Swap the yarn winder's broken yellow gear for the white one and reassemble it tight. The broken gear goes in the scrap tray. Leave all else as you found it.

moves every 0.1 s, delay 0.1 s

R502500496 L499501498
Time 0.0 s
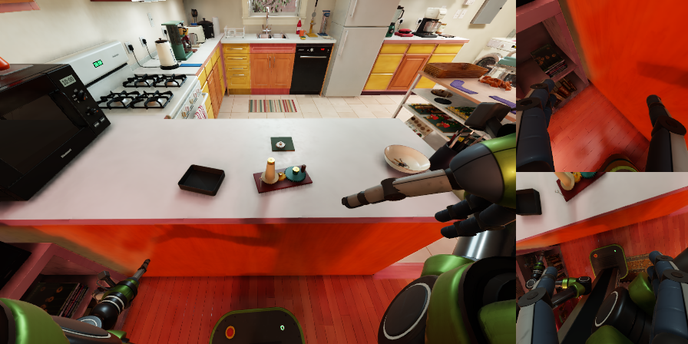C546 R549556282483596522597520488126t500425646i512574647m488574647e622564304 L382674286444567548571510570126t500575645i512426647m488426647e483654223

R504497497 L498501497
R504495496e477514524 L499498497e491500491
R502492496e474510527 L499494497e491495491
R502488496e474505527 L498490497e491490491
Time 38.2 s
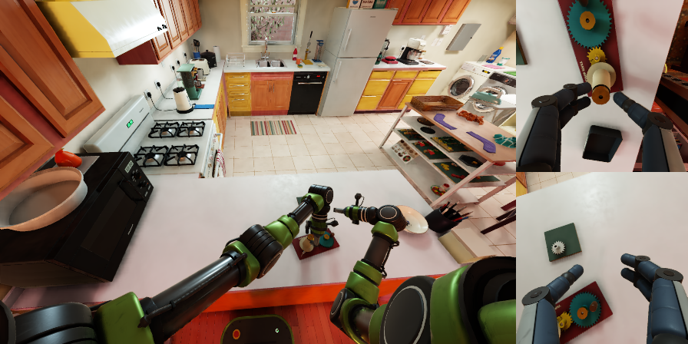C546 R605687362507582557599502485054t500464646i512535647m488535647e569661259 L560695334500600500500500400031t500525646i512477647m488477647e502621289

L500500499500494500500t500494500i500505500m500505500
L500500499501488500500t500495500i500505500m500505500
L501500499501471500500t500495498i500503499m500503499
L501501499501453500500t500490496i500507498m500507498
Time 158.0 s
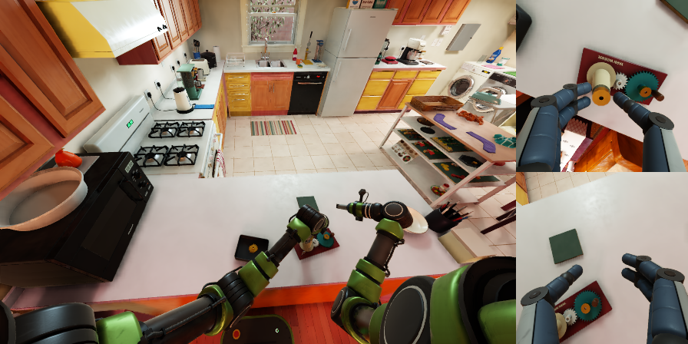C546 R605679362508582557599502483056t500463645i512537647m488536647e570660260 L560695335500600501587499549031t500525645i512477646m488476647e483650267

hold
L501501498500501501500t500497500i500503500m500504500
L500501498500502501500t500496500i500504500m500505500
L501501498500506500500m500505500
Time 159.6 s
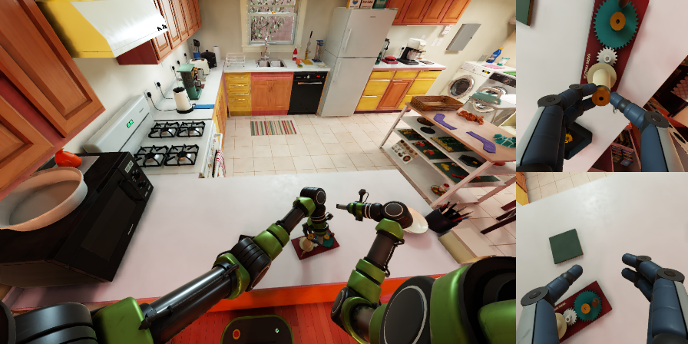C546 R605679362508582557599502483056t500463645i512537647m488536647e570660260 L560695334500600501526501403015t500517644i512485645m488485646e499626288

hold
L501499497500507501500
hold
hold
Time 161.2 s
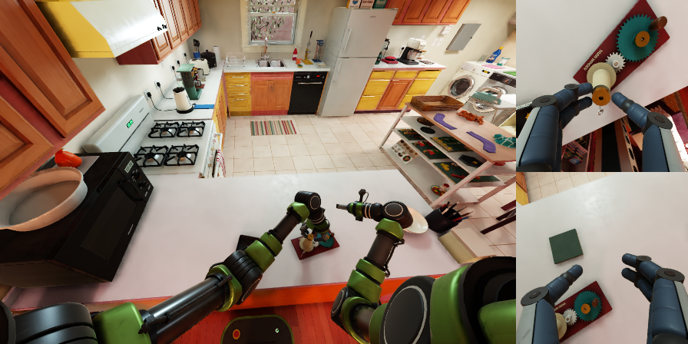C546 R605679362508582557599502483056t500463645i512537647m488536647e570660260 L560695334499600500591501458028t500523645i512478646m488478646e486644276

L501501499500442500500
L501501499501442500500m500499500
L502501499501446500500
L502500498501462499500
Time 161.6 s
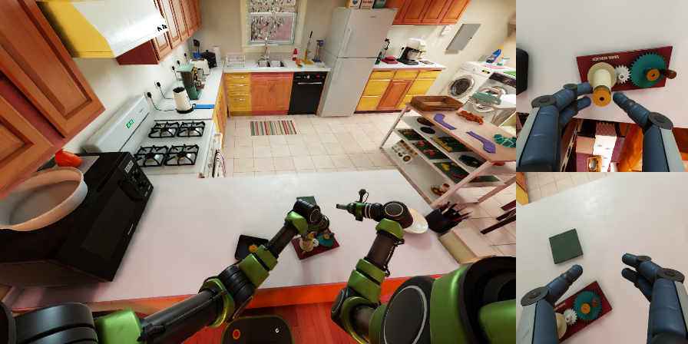C546 R605679362508582557599502483056t500463645i512537647m488536647e570660260 L560695335499600500596501527031t500525646i512477647m488477646e483649268

hold
hold
hold
hold
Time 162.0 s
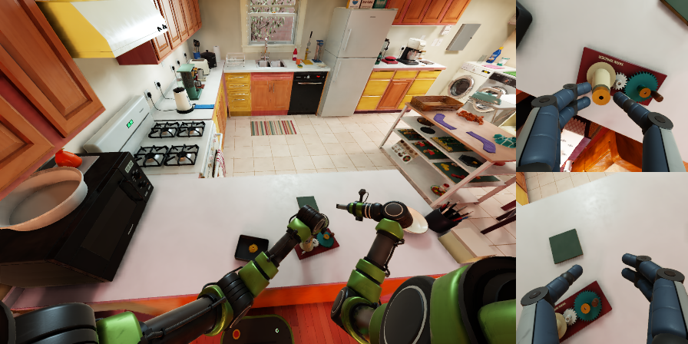C546 R605679362508582557599502483056t500463645i512537647m488536647e570660260 L560695335500600500587500550031t500525646i512476647m488476646e483650267

hold
Lt500495500i500504500m500504500
L501501499500502501500i500505500m500505500
L501501499500506501500t500494500i500505500
L501501499500512500500t500496500i500505500m500505500
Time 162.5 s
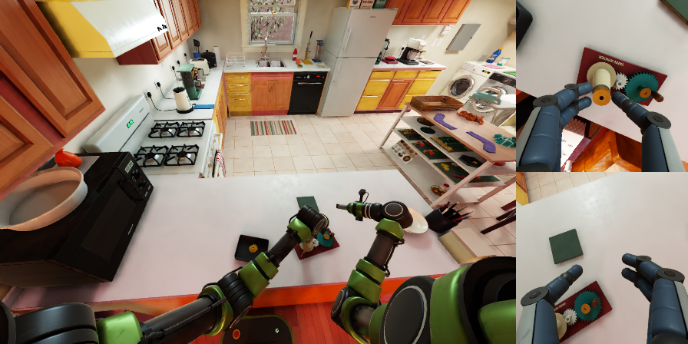C546 R605679362508582557599502483056t500463645i512537647m488536647e570660260 L560695334500600500587500549024t500521646i512480647m488480646e483649267

L501501499500529500500t500497499i500501500m500501500
L501501498500548500500t500493497i500504498m500503498
L501501498500562500500t500489495i500507497m500506497
L501501498499567500500t500487494i500508496m500507497
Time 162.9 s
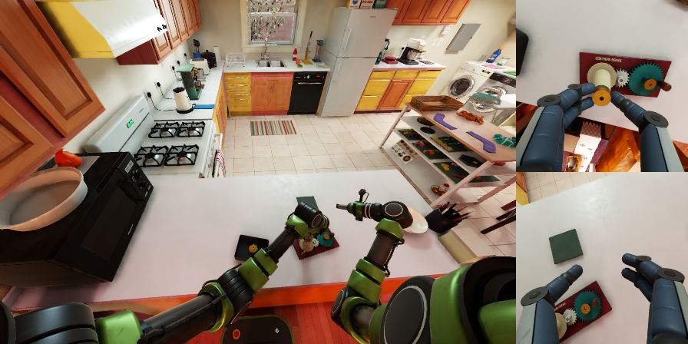C546 R605679362508582557599502483056t500463645i512537647m488536647e570660260 L560695334499600500599501512018t500519645i512483646m488483645e484647271

L501500498499568500500t500487495i500508497m500507498
L501500498499568500500t500487495i500509497m500507498
L500500498499567500500
L500500498499567500500m500508498
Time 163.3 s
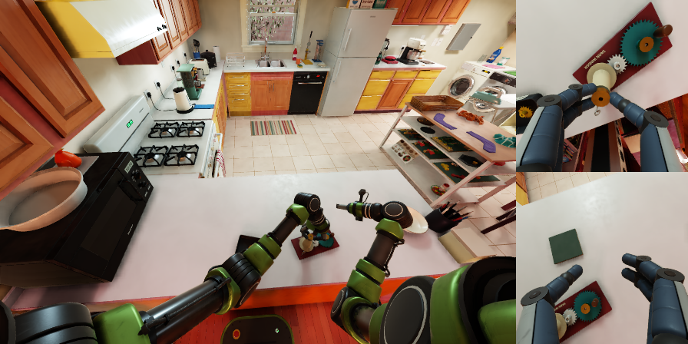C546 R605679362508582557599502483056t500463645i512537647m488536647e570660260 L560695334499600501577501436016t500517644i512484645m488484645e491637281

L500499498499568500500
L500499498499564500500
L499499497499545501500
L499499497499523501500
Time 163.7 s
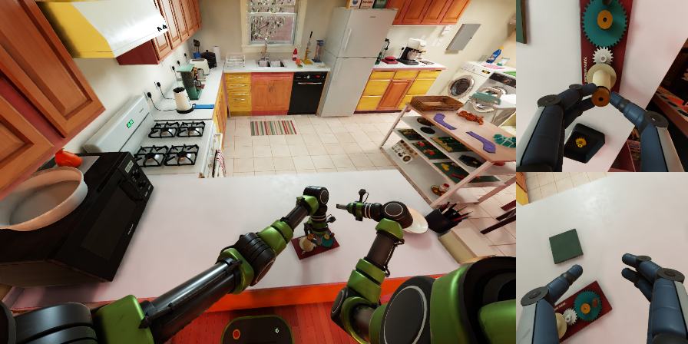C546 R605679362508582557599502483056t500463645i512537647m488536647e570660260 L560695334501600501509501400016t500517644i512485645m488484645e501622289

hold
hold
L500499498
Lt500492498i500505499m500505499
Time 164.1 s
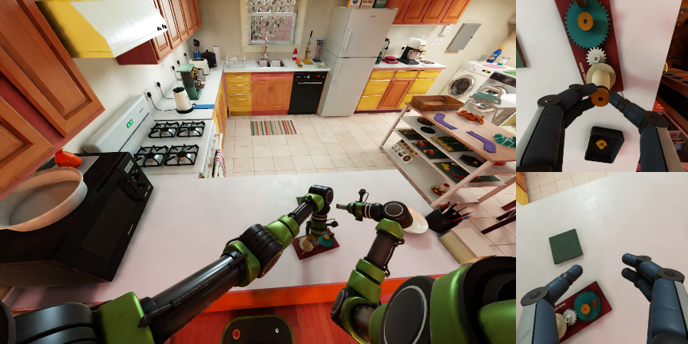C546 R605679362508582557599502483056t500463645i512537647m488536647e570660259 L560695334500600500497500400015t500517644i512484645m488484645e502620289

hold
Lm500505498
Lt500494498i500504499m500504499
L500500498500499500500t500498499i500502499m500502499
L500500498500494500500t500501500i500499500m500499500
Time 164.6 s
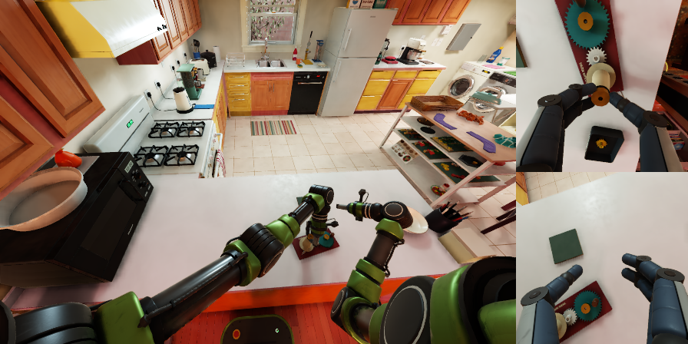C546 R605679362508582557599502483056t500463645i512537647m488536647e570660259 L560695334500600500497500400017t500518645i512483646m488484646e503620290

L501500499500477500500t500502500i500498500m500498500
L501501499501460500500t500503500i500497500m500497500
L501501499501448500500t500504500i500496500m500496500
L500501498500444500500i500496500
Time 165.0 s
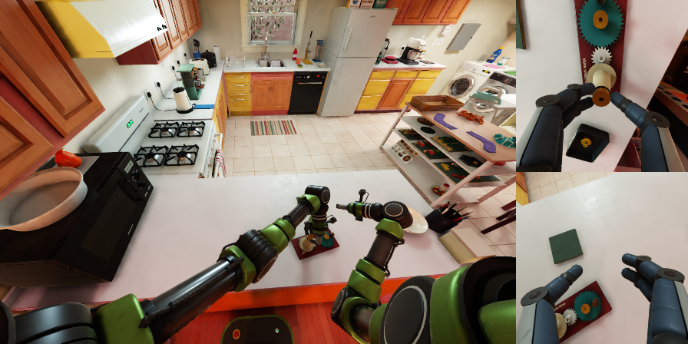C546 R605679362508582557599502483056t500463645i512537647m488536647e570660259 L560695334499600501535501406024t500521645i512481646m488481646e496629286

L501500498500443500500
L501501498500442500500t500501500i500498500m500498500
L501501498500442500500t500501500i500498500
L501501498500442499500t500501500m500498500
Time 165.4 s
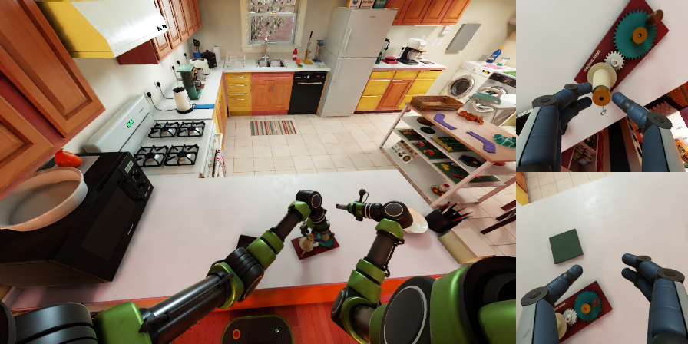C546 R605679362508582557599502483056t500463645i512537647m488536647e570660260 L560695334499600500587501451029t500523645i512478646m488478646e488641278

L501501498500443499500t500501500
L501501499501443500500t500501500
L501501499501443500500
L502501499501446500500
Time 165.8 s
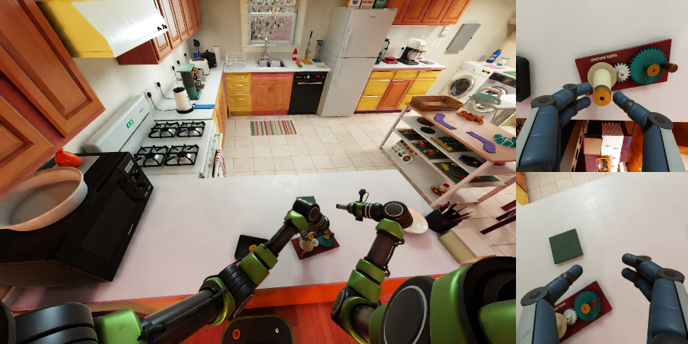C546 R605679362508582557599502483056t500463645i512537647m488536647e570660260 L560695334499600500598501518031t500524645i512477646m488477646e483648270

L502501499500462499500
L502500499500480499500
hold
hold
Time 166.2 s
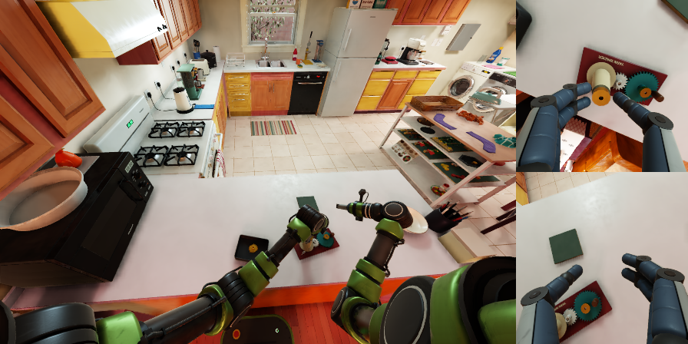C546 R605679362508582557599502483056t500463645i512537647m488536647e570660260 L560695335501600500587500550031t500525645i512477646m488477646e483650267

hold
L501501498500501501500t500496500i500503500m500503500
L501501498500503501500i500504500
L502501498500506501500t500496500m500504500
L502501499500512500500t500496500i500504500m500503500
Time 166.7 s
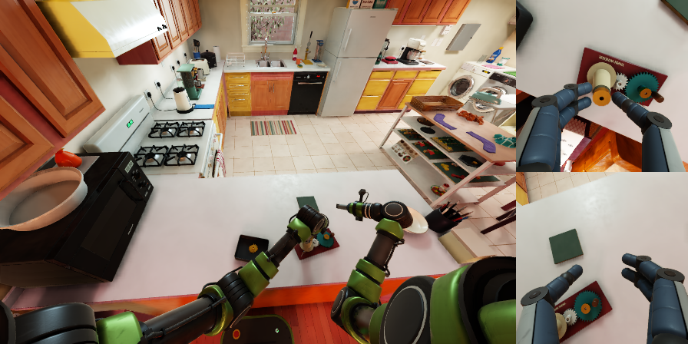C546 R605679362508582557599502483056t500463645i512537647m488536647e570660260 L560695334500600500588500548025t500521645i512479646m488479646e483649267

L501501499500529500500t500496500i500504500m500504500
L501501498500548500500t500501500
L501501498500562500500t500497499i500501500m500501500
L501501498500567500500t500491497i500504499m500503499
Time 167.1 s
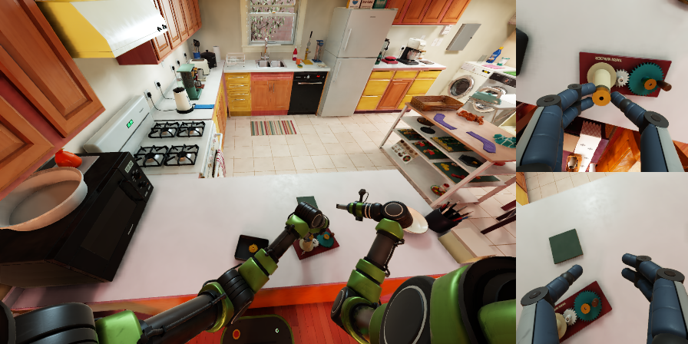C546 R605679362508582557599502483056t500463645i512537647m488536647e570660260 L560695334499600500599501512021t500521646i512483646m488483646e484647271

L502500498499568499500t500485495i500508497m500507498
L501500499499567500500t500486494i500510496m500508497
L501500499499567500500t500486494i500512495m500508497
L500499499500567500500t500487495m500508497
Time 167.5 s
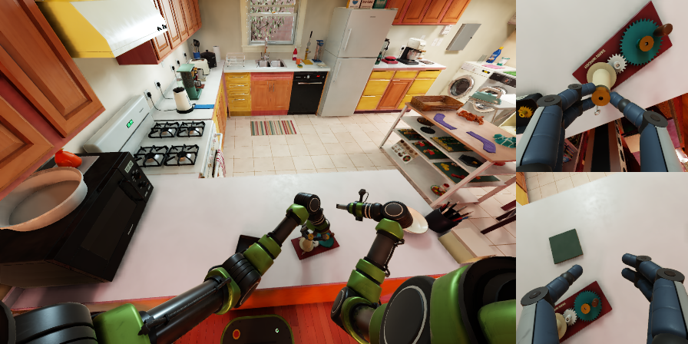C546 R605679362508582557599502483056t500463645i512537647m488536647e570660260 L560695334499600500577501436016t500517644i512483646m488485645e491637281

L500499499499568500500i500512496
L500499498499564500500
L500498497499545500500
L500498497499523501500
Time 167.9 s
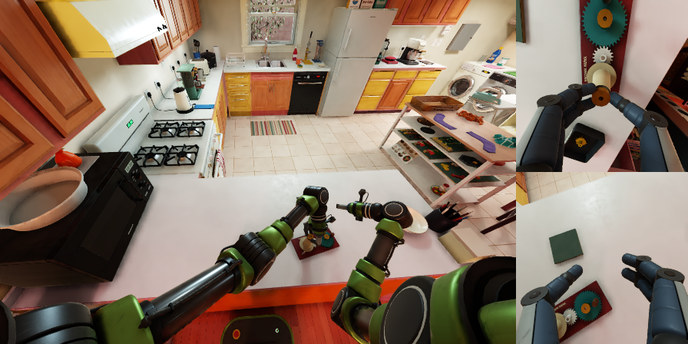C546 R605679362508582557599502483056t500463645i512537647m488536647e570660260 L560695334500600500508500400016t500517645i512483646m488485645e501622289

L501499498500508501500
hold
hold
hold
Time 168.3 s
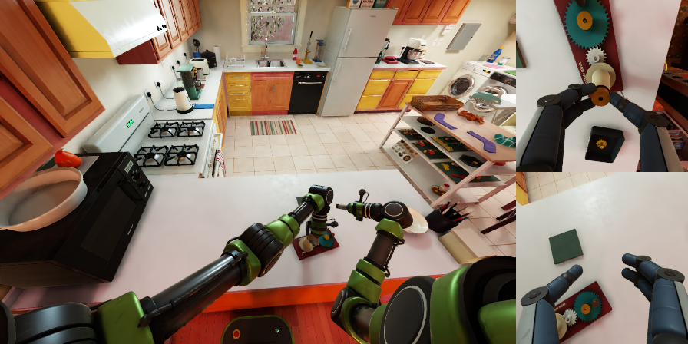C546 R605679362508582557599502483056t500463645i512537647m488536647e570660259 L560695334500600499496499400016t500517645i512483646m488485645e503619290

L501499498501497500500t500490497i500509497m500506498
L501499498501493500500t500497499i500503499m500502499
L501499498501477500500t500501500i500499500m500499500
L502500499500460500500t500502500i500498500m500498500
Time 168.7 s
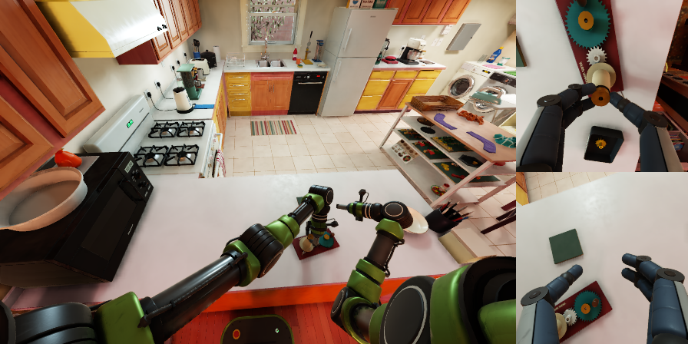C546 R605679362508582557599502483056t500463645i512537647m488536647e570660259 L560695334500600500501500400018t500518645i512482646m488484645e501623288

L501500499500447500500t500503500i500497500m500497500
L501500499500443500500t500503500i500496500m500497500
L500501498500443500500
L501501498500443500500t500502500m500498500
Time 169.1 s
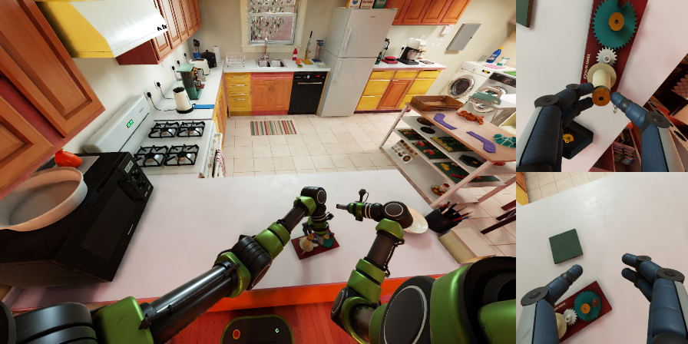C546 R605679362508582557599502483056t500463645i512537647m488536647e570660260 L560695334499600500558501419025t500521645i512479646m488481646e492636282

L501501498500443500500t500502500m500497500
L501501499500442500500t500502500i500499500m500497501
L501501499501442500500i500499500
L501501499501442500500t500501500
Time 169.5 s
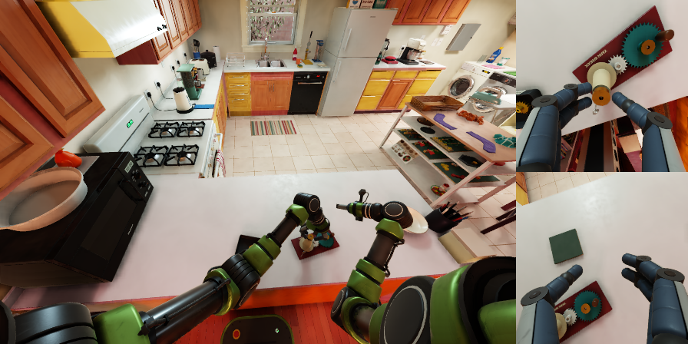C546 R605679362508582557599502483056t500463645i512537647m488536647e570660260 L560695334499600500597501475029t500524645i512477646m488478646e485645274

L501501498501443500500m500499500
L502501498501446499500
L502501499501462499500
hold
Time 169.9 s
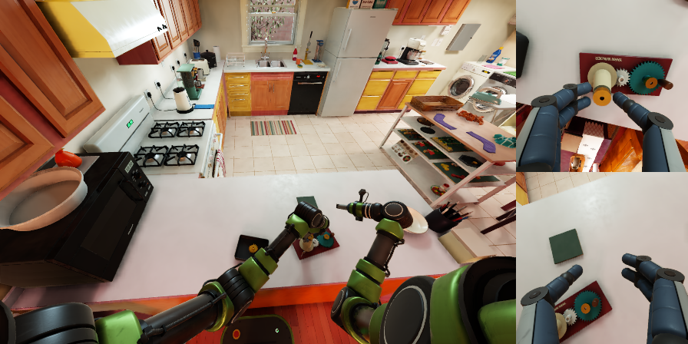C546 R605679362508582557599502483056t500463645i512537647m488536647e570660260 L560695334499600500591500541031t500524645i512477646m488477646e483649267

L501501499500494500500
hold
hold
L501501498500501500500t500496500i500504500m500504500
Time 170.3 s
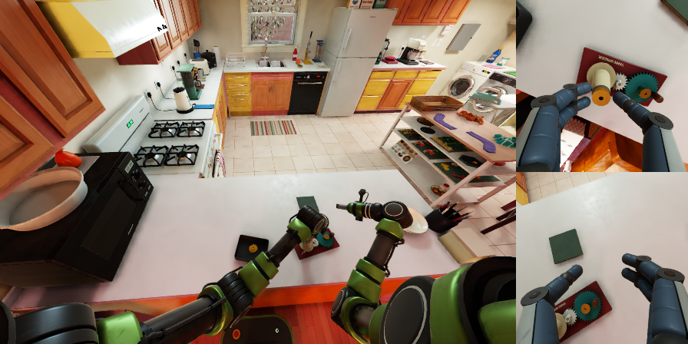C546 R605679362508582557599502483056t500463645i512537647m488536647e570660260 L560695334500600500587500550031t500524645i512477646m488476646e483650267

L501501498500503500500
L501501499500506500500t500496500i500504500m500504500
L501501499500512501500t500496500i500505500m500504500
L501501499500529501500t500499500i500501500m500501500
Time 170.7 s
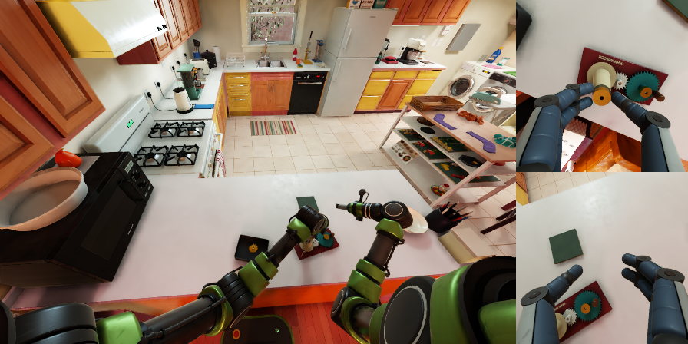C546 R605679362508582557599502483056t500463645i512537647m488536647e570660260 L560695334500600500589500546023t500521645i512481646m488480646e483649267

L501501498500548501500t500495498i500503499m500503499
L501501498500561500500t500490496i500506498m500506498
L501500498499566499500t500486494i500509496m500509496
L501500498499568499500i500508497m500508497
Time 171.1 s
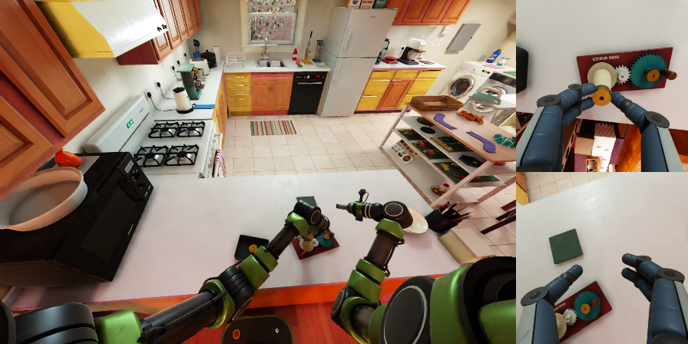C546 R605679362508582557599502483056t500463645i512537647m488536647e570660260 L560695334499600501600501492018t500519644i512484646m488484645e485646273

L501500498499568500500t500487495i500508497m500508497
L501499498499568500500m500508498
L501499498499568500500
L500499498499568500500
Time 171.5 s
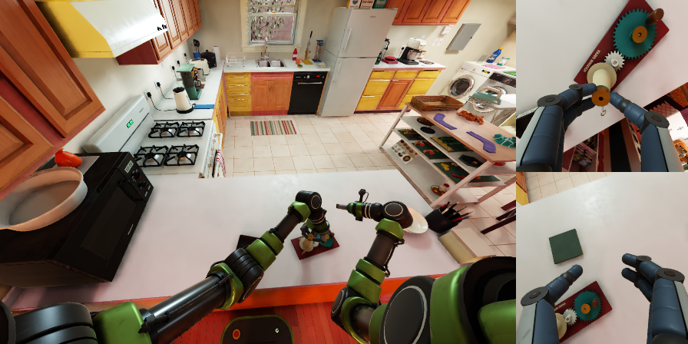C546 R605679362508582557599502483056t500463645i512537647m488536647e570660260 L560695334499600501562501422016t500518644i512485645m488484645e493634284

L500499498499564500500
L500498497499545501500
L500498497499523501500
hold
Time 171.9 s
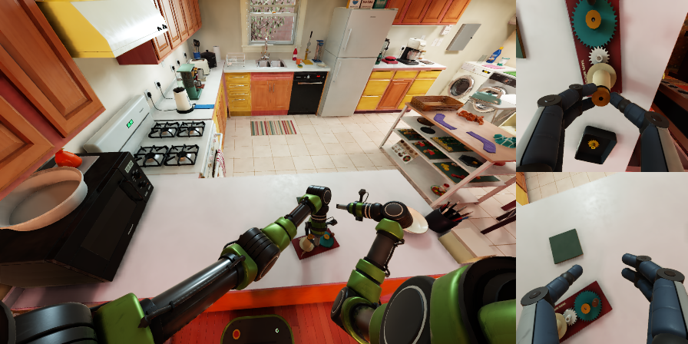C546 R605679362508582557599502483056t500463645i512537647m488536647e570660259 L560695334500600500499500400016t500517644i512484645m488484646e502621289

hold
hold
L501499498500498500500t500493498i500506498m500505498
L501499498500493500500t500498499i500502499m500502499
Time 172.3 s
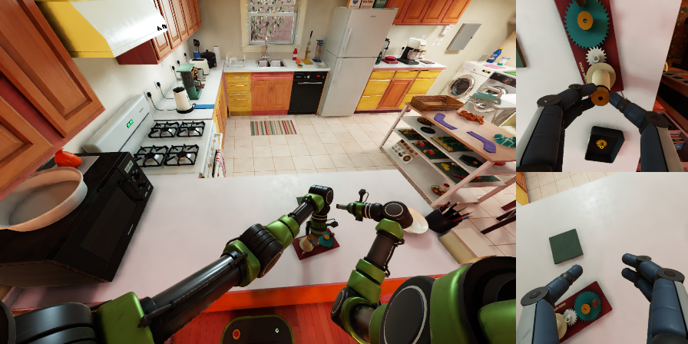C546 R605679362508582557599502483056t500463645i512537647m488536647e570660259 L560695334500600500496500400016t500517644i512484645m488484646e503620289

L501499499501477500500t500501500i500499500m500499500
L501500499501460500500t500502500i500498500m500498500
L501500499500448500500t500503500i500497500m500497500
L501501498500444500500i500497500
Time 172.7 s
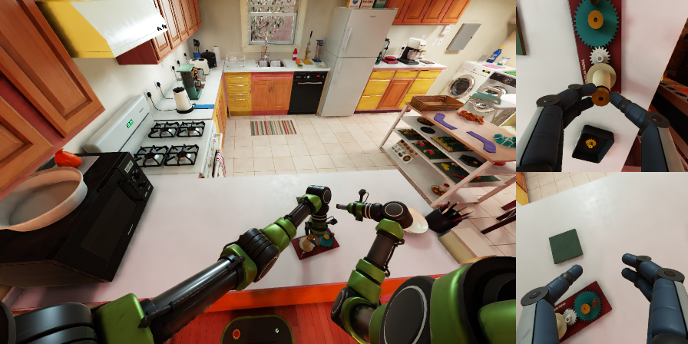C546 R605679362508582557599502483056t500463645i512537647m488536647e570660259 L560695334500600501527501404020t500520644i512483645m488482646e496630286

L501501498500443500500t500502500
L501501498500443500500
L501501499500442500500t500501500i500497500m500498500
L501501499500442500500t500502501i500497501m500497501
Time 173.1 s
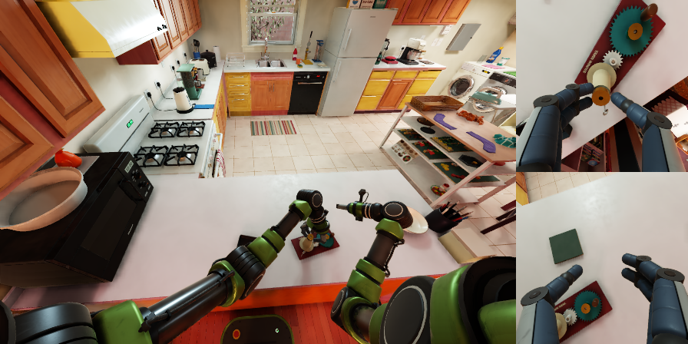C546 R605679362508582557599502483056t500463645i512537647m488536647e570660260 L560695334499600500582501443025t500522644i512480646m488480646e488641278

L501501498500442500500t500502501i500497501
L501501498500443500500t500502501
L501501499501443500500m500499500
L501501499501446500500t500501500
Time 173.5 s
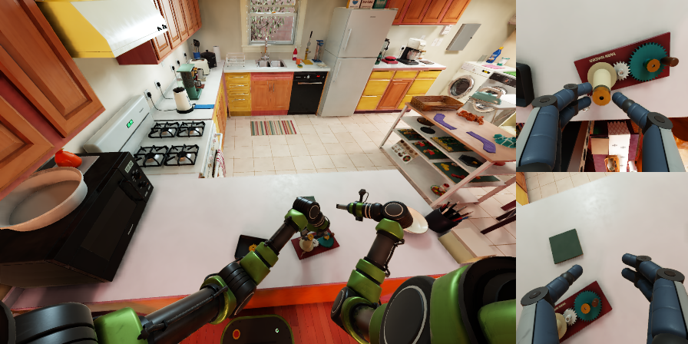C546 R605679362508582557599502483056t500463645i512537647m488536647e570660260 L560695334499600499600501510030t500524645i512477646m488477647e483648270

L502501499501462499500i500499500
hold
hold
hold
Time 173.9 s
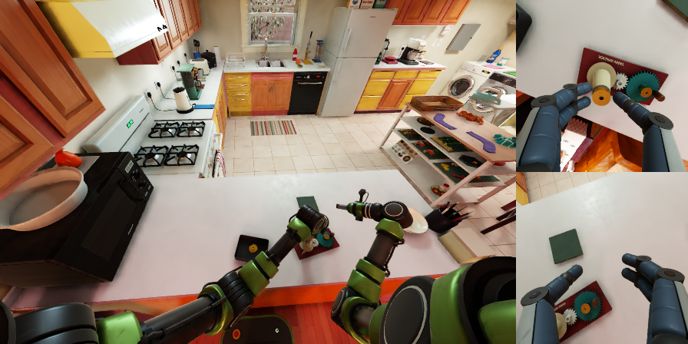C546 R605679362508582557599502483056t500463645i512537647m488536647e570660260 L560695335500600500587500549031t500524645i512476646m488477647e483650267

hold
Lt500496500i500505500m500505500
L501501498500502501500
L501501498500505501500t500496500i500505500m500505500
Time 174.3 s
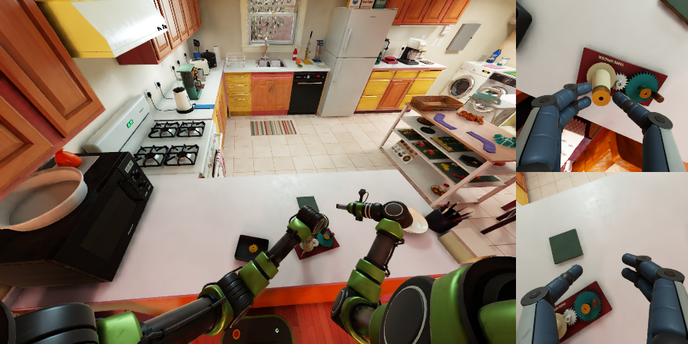C546 R605679362508582557599502483056t500463645i512537647m488536647e570660260 L560695334500600500587500549025t500522645i512479647m488480647e483650267

L501500498500512500500t500496500i500505500m500504500
L501501499500529500500t500497499i500502499m500503499
L501501499500548500500t500492497i500505498m500506498
L501501498500561500500t500488495i500508497m500508497
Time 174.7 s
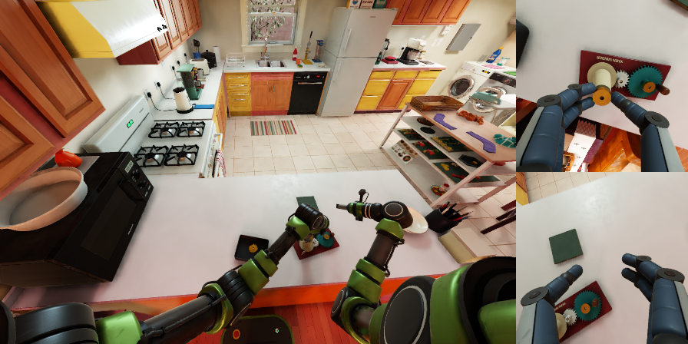C546 R605679362508582557599502483056t500463645i512537647m488536647e570660260 L560695334499600500598501521019t500519645i512483646m488484646e483648269

L501500498499567500500t500488495i500508497m500508497
L501500498499568500500t500487495i500508497
L501499498499568500500
L501499498499568499500i500509497m500508497
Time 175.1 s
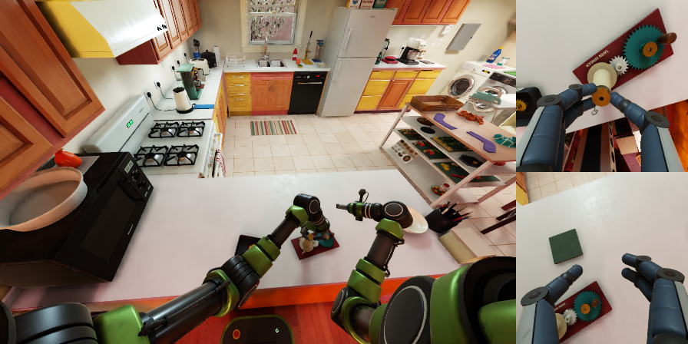C546 R605679362508582557599502483056t500463645i512537647m488536647e570660259 L560695334499600501583501444016t500518644i512484645m488485645e488641278

L501499498499568500500
L500499498499567500500
L500499497499563500500
L500498497499545500500
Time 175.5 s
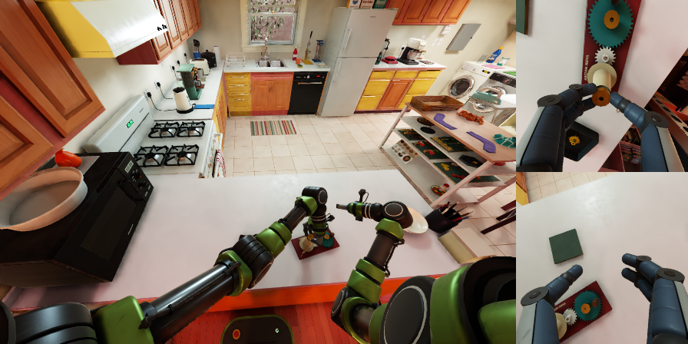C546 R605679362508582557599502483056t500463645i512537647m488536647e570660259 L560695334500600501517501401016t500518644i512484645m488485645e499626288

hold
hold
L500499497
hold
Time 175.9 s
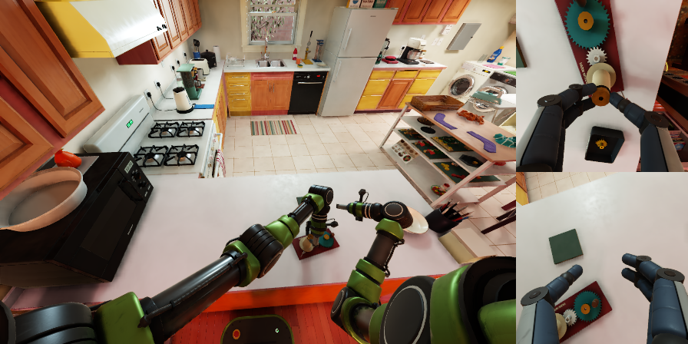C546 R605679362508582557599502483056t500463645i512537647m488536647e570660259 L560695334500600500496500400016t500517644i512484646m488485645e502621289

hold
hold
L500499498500498500500t500494498i500505498m500505498
L500499498500494500500t500501500i500501500m500501500
L501499498500478500500t500502500i500499500m500499500
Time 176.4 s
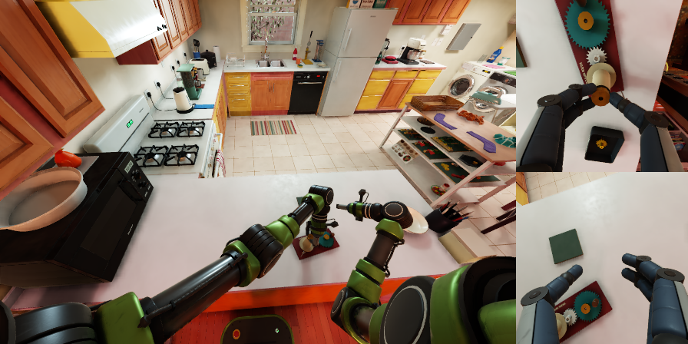C546 R605679362508582557599502483056t500463645i512537647m488536647e570660259 L560695334500600500498500400016t500518644i512484646m488485645e502621289

L501500498500460500500t500502500i500497500m500497500
L501500498500448500500t500503500i500496500m500497500
L501500499500443500500
L501501499500443500500
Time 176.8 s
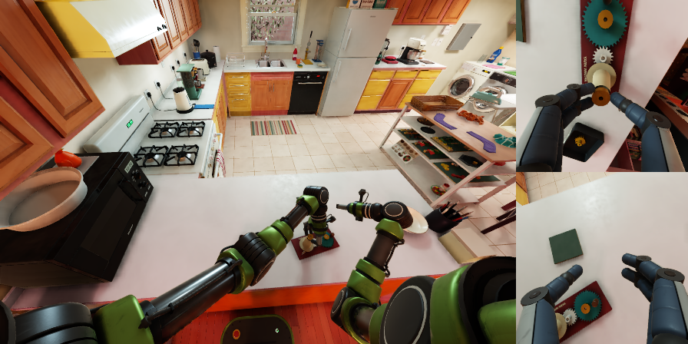C546 R605679362508582557599502483056t500463645i512537647m488536647e570660259 L560695334500600500543500410023t500521644i512480646m488481646e494633284

L501501498500442500500i500498500m500497500
L501501498500442500500t500502500i500498500m500496500
L501501498500442500500t500502501
L501501499500443500500t500502501i500498501
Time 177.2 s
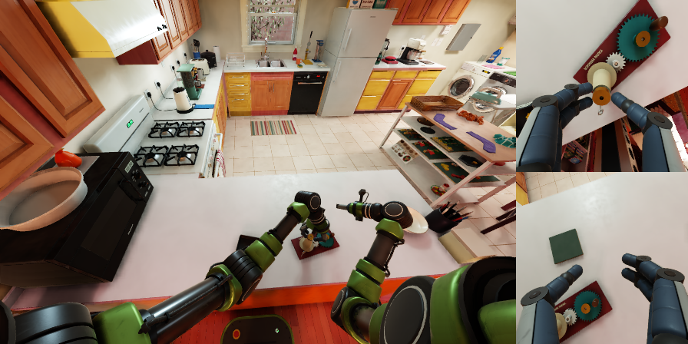C546 R605679362508582557599502483056t500463645i512537647m488536647e570660260 L560695334499600500591501459028t500523644i512478646m488478646e486644276

L501501499501443500500m500499501
L501501499501443500500
L502501498501446500500
L502501498501462499500
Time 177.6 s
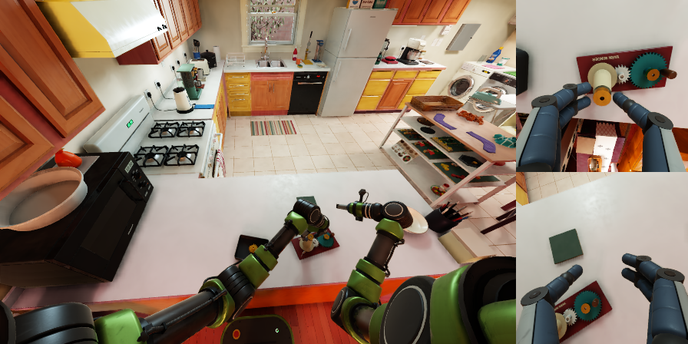C546 R605679362508582557599502483056t500463645i512537647m488536647e570660260 L560695334499600500596501526031t500524645i512476647m488477647e483649268

hold
L501501499500494500500
hold
L501501499
